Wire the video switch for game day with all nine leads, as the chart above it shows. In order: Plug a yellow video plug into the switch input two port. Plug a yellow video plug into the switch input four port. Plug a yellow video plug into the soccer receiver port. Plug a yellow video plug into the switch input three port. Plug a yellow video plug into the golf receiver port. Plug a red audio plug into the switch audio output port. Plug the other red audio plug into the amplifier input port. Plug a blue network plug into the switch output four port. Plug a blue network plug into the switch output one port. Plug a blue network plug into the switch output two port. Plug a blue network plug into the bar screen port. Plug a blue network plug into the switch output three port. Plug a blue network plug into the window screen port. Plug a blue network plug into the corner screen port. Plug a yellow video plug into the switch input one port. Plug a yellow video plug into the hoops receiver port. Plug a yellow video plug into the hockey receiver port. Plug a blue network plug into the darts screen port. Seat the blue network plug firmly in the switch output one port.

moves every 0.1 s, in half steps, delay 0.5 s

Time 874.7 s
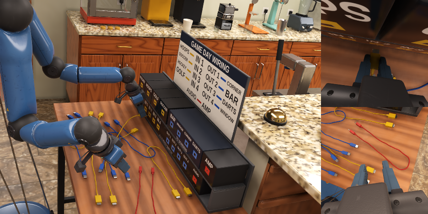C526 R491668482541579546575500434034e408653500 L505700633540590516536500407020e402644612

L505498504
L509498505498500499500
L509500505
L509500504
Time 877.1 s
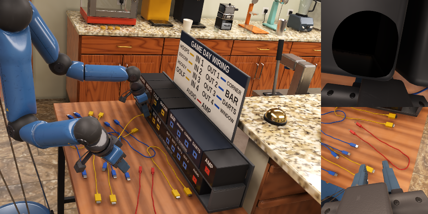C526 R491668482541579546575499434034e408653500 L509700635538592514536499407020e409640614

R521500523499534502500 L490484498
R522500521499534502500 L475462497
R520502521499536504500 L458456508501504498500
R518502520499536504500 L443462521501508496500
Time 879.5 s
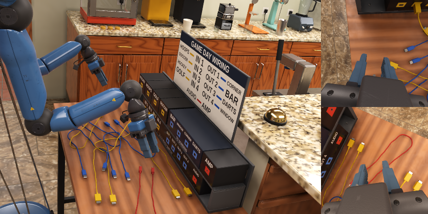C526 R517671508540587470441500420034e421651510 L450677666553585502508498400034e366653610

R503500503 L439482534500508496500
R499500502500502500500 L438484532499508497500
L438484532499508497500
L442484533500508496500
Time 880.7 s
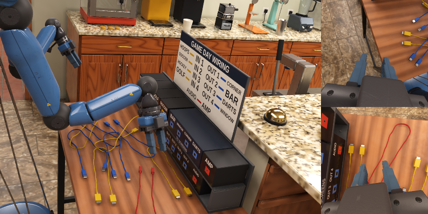C526 R521671513530588463422500438034e432648514 L414667686559581492490498401034e365652619

R500524500e502526501 L500526500e500526500
R500540500e500538500 L500540500e499538497
R500550500e498542499 L500548500e500540496
R500548500e498542499 L500548500e500540496
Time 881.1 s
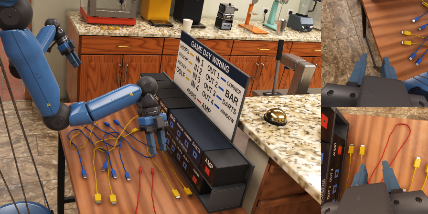C526 R521671513529588463422500438034e432648514 L414667686559581492490498401034e365652619

R500542500e500540500 L500542500e501540498
R500538500e500540500 L498538499e500540500
R500530500e504538501 L498530499e501540503
R500514500e504528501 L500514500e500528504
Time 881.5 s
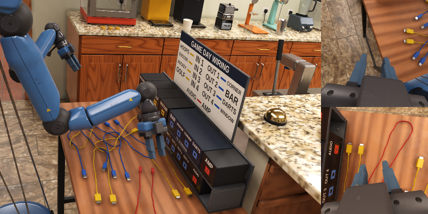C526 R521681513529588463422500438034e431655514 L414677686559581492490498401034e364660618

hold
hold
hold
hold
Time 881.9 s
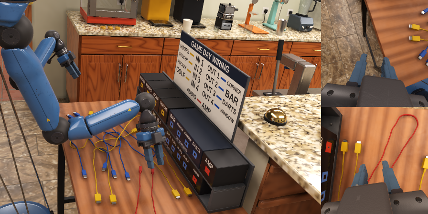C526 R521688513530588463422500438034e431664514 L414684685559581492490498401034e364669618

R516502498502508501500
R537506493505516504500
R557508490507522505500
R571510489507528505500
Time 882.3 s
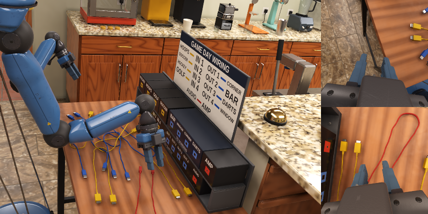C526 R521688513530588463422500438034e432665514 L414684686559581492490498401034e365670619

R570520491509528505500
R559532491509524504500
R537536493504514500500
R516534498503506499500
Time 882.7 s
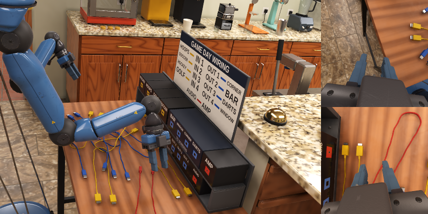C526 R528690512523590462415500447034e441661515 L414685686559581492490498401034e365670619

R504520500
hold
R500500500
hold
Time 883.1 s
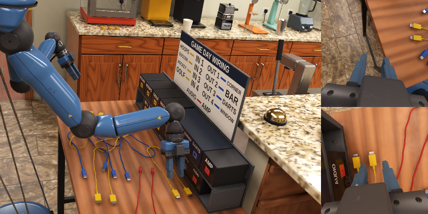C526 R541696510514592464407499462034e455652516 L414685686559581492490498401034e365670619

R500502500
R501516496
R502532490
R502542490
R502544494 L500500500
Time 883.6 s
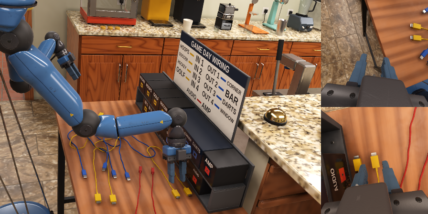C526 R542699510514592464407500463034e455652516 L414685686559581492490498401034e365670619

R501536496
R501526498
R500514500
hold
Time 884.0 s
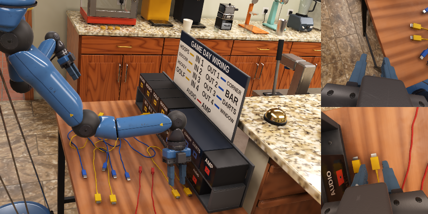C526 R542703508514592464407500463034e455652515 L414685686559581492490498401034e365670619

hold
R500498500498500499466
hold
hold
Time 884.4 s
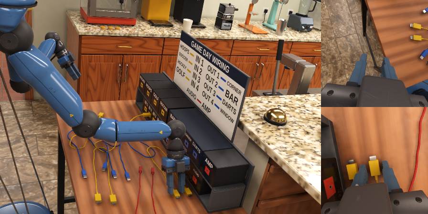C526 R542711508514592464407500463034e455652515 L414685686559581492490498401034e365670619

hold
hold
hold
hold
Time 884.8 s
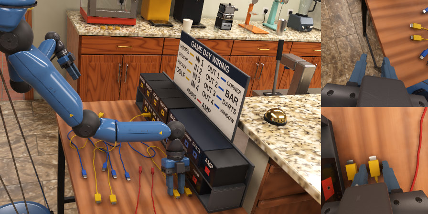C526 R542711508514592463407500463034e455652515 L414685686559581492490498401034e365670619

hold
R499476502
R499448504
R496424509500496500500
R492414521500490500500
R485434544500480500500
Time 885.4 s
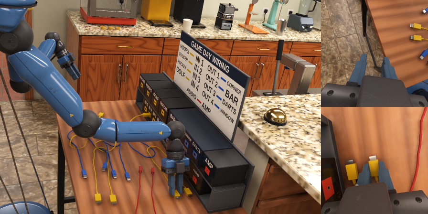C526 R542711508514592463407500463020e455652515 L414685686559581492490498401034e365670619

R481462566499470502500
R477484577497464501500
R478496579498464499500
R478502579500464500500
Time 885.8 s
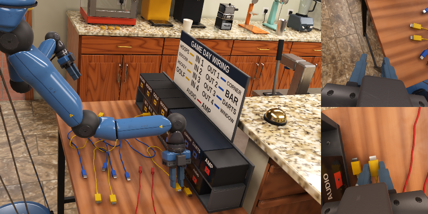C526 R542698509516592464408501461020e454653516 L414685686559581492490498401034e365670619

R478500579500464500500
R476500579500464500500
R476500579500462500500
R476500579500462500500
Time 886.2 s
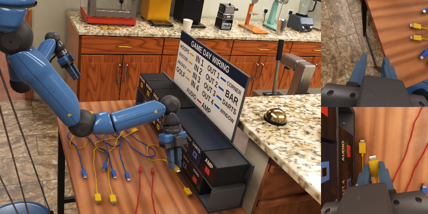C526 R538691524524592468420500440020e448656521 L414685686559581492490498401034e365670619

R478500579501464498500
R478500579501464498500
R476500579500464500500
R476500579500464500500
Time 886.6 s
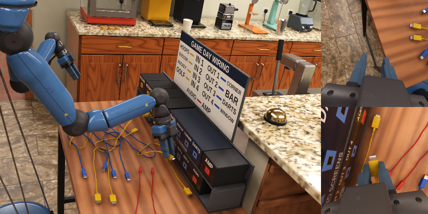C526 R533691542532591475440500420020e443658525 L414685686559581492490498401034e365670619

R478500579500464500500
R478500579502464501500
R476500579503464499500
R477498577501462498500
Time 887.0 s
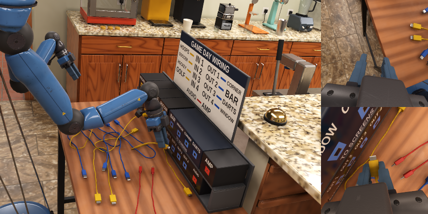C526 R527691559539591485464500407020e439659529 L414685686559581492490498401034e365670619

R476498579500462500500
R478498579500464500500
R479504577501466498500
R483518571503468499500
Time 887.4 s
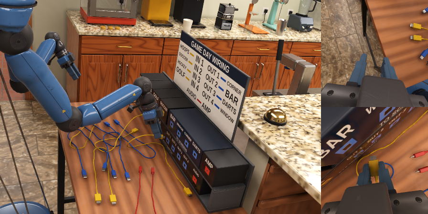C526 R522691577541591496492500400020e436659533 L414685686559581492490498401034e365670619

R491534561502474501500
R502540535500484500500
R505538515
R505522504
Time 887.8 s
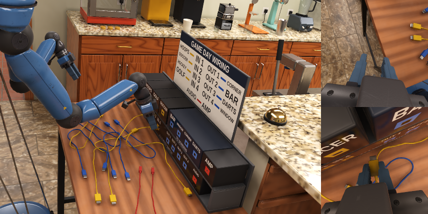C526 R517691595541591508520499402020e436657538 L414685686559581492490498401034e365670619

hold
hold
hold
hold
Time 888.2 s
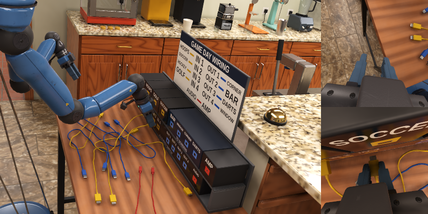C526 R516698606540591515536499407020e437656541 L414685686559581492490498401034e365670619

R501500498
hold
hold
hold
R501500498
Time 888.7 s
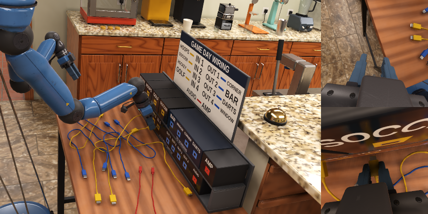C526 R516700606540591515536500407020e437656541 L414685686559581492490498401034e365670619

R504500500
R507500503502498501500
R509498504
R511498504
R511500504
R514500503
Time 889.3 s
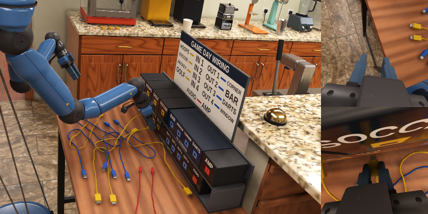C526 R517700606540591515536500407020e437656541 L414685686559581492490498401034e365670619

R518500505
R521500506
R523500507
R525500508
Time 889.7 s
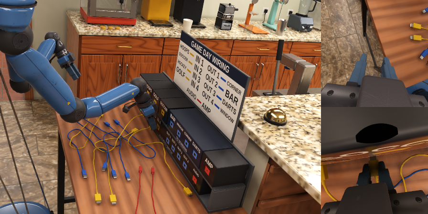C526 R518700606539591516537500407020e439654542 L414685686559581492490498401034e365670619

R529500509
R532500510502502494500
R531500510
R535502509
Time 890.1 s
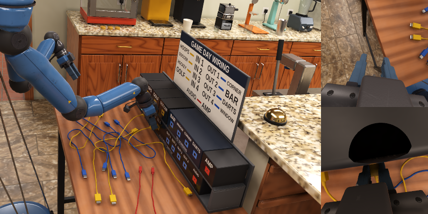C526 R519700607537591515537500407020e440653543 L413684685559580492490498401034e364670619

R506506502500500500500
hold
hold
hold
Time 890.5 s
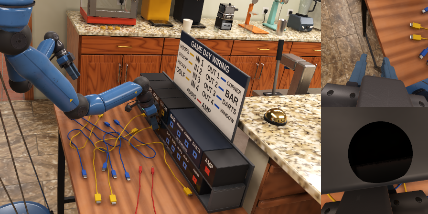C526 R520700607537592514536500407020e442652544 L413684685559580492490498401034e364670619

hold
R507504503500500500500
R504502501
hold
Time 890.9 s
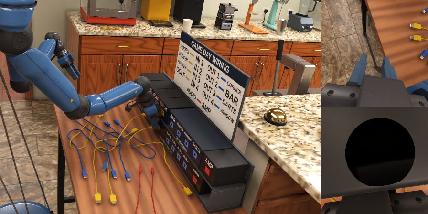C526 R520700607536592514536500407020e441652544 L414685686559581492490498401034e365670619

hold
hold
R500500500
hold
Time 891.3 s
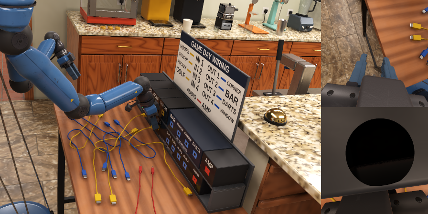C526 R520700607536592514536500407020e441652544 L414685686559581492490498401034e365670619

hold
hold
hold
R500500500500500500514
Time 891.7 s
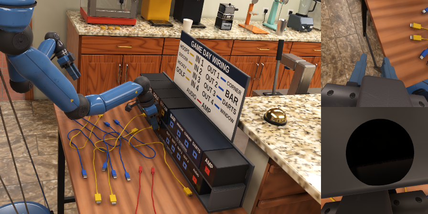C526 R520700607536592514536500407020e441652544 L414685686559581492490498401034e365670619

hold
hold
hold
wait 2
R496490499
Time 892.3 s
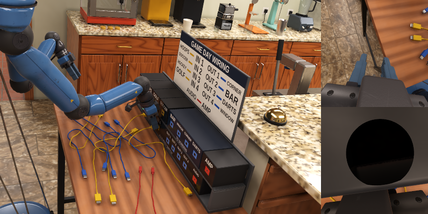C526 R520700607536592514536500407022e441652544 L414685686559581492490498401034e365670619

R491476496
R482464495500496500500
R473456498500488500500
R467464502501478503500
R463484507501472503500
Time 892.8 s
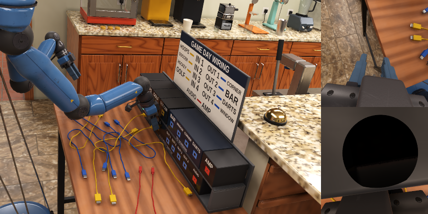C526 R520700607536592514536500407034e441652544 L414685686559581492490498401034e365670619

R462496509499468502500
R461500511499466502500
R463498512499468502500
R462500509499468504500
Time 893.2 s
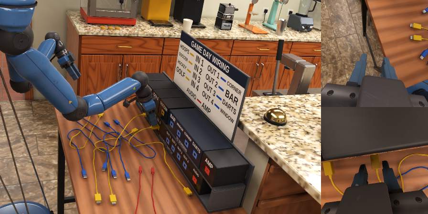C526 R515692607535592517542500409034e438655542 L414685686559581492490498401034e365670619

R463506507500468504500
R465520508501470503500
R472532506499478502500
R484534502500488500500
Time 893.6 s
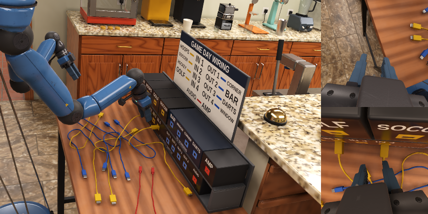C526 R506690609528593525565501424034e435657540 L414685686559581492490498401034e365670619

R491526501500494500500
hold
R500502500
hold
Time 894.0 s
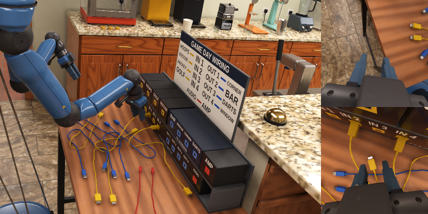C526 R498694611520593530580502440034e432659538 L414685686559581492490498401034e365670619

hold
hold
hold
R502498501
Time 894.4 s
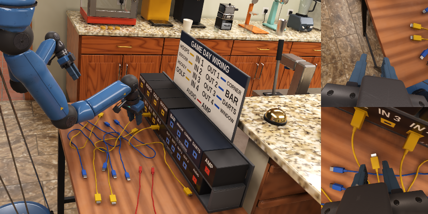C526 R497698611519593531582502442034e431660537 L414685686559581492490498401034e365670619

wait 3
R499516504501498498500
R500536506502496494500
R500546504502496494500
R499544502
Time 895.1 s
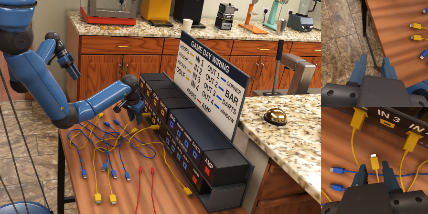C526 R498698611519593531582502442034e432660537 L414685686559581492490498401034e365670619

R499538502501498498500
R500528500
R498514499
hold
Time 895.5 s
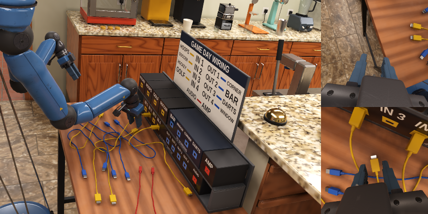C526 R498706612521592532583500444034e430660536 L414685686559581492490498401034e365670619

hold
R500500500500500500466
hold
hold
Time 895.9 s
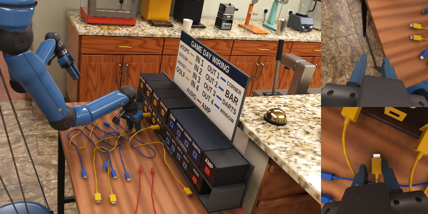C526 R498711612521592532583500445034e430661536 L414685686559581492490498401034e365670619

hold
hold
hold
hold
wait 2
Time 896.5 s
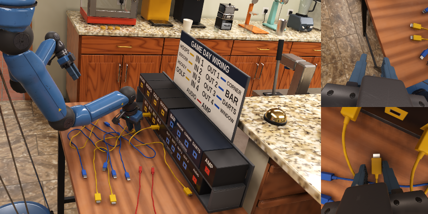C526 R498711612521592532583500445031e430661536 L414685686559581492490498401034e365670619

hold
R501476498
R503450499500502500500
R507426494500508500500
R511412487502516501500
R519418479503524499500
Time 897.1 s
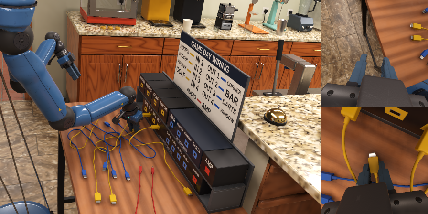C526 R498711612521592532583500445020e430661536 L414685686559581492490498401034e365670619

R525432473501532498500
R529448470501536498500
R529458468501536498500
R527462468501534498500
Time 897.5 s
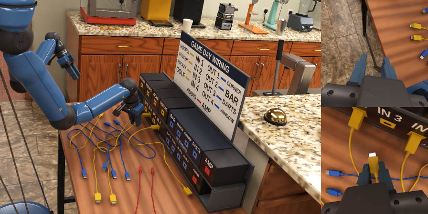C526 R499696611523592532580500440020e431660536 L414685686559581492490498401034e365670619

R529462470501534498500
R532468474501534498500
R536474480501530498500
R535492492501520498500
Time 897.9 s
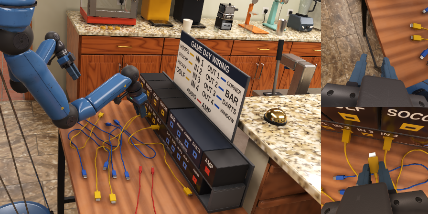C526 R506682603533591524559500419020e433659537 L414685686559581492490498401034e365670619

R533506504
R519508505500502500500
R506502502
hold
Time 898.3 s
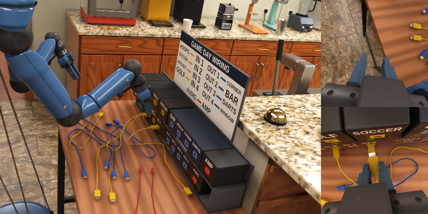C526 R512676598539591517540500408020e436657539 L414685686559581492490498401034e365670619

hold
hold
hold
hold
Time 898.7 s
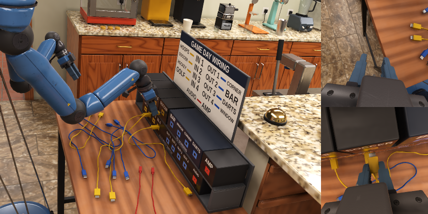C526 R517678599540590516536500407020e439655540 L414685686559581492490498401034e365670619

hold
hold
R502500501
R506500502498500499500
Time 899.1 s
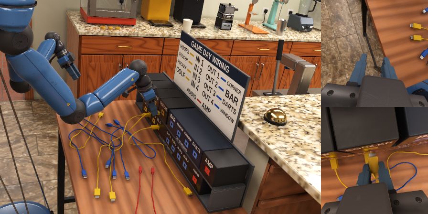C526 R517678599540590516536500407020e439655540 L414685686559581492490498401034e365670619

R509500504
R509500504
R509500504
R509498504
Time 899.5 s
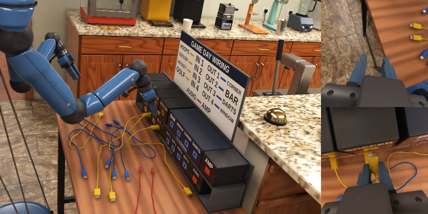C526 R517678599540590516536500407020e439655540 L414685686559581492490498401034e365670619

R509500504
R514500503
R518500505
R519500507
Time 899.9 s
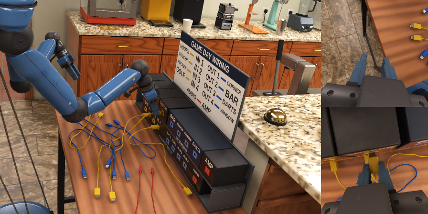C526 R519678600540590515536499407020e440654541 L414685686559581492490498401034e365670619

R521500508
R523500507
R523500507
R527500508
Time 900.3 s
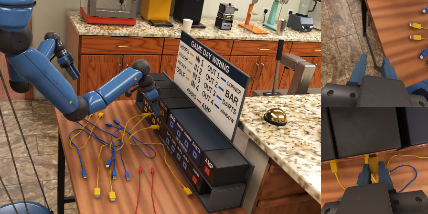C526 R520678600539591515536499407020e442653542 L414684685559580492490498401034e364670619

R532500510
R536500512
R507506503500500500500
hold
